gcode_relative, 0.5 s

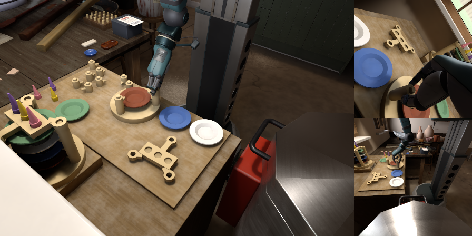R 440 40 818, 6 -14 -99, 96 28 2, 12, tips 15 27 125, 15 64 125, 6 43 70. Camera 912 448 1294, -60 -40 -70, -60 80 5

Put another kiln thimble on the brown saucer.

G91 G1 X0.0 Y-0.2 Z-0.5 A0.0 B0.0 C0.0 S20.2
M100 (thumb) -0.6 -9.4 1.4
M100 (index) -0.1 9.4 0.9
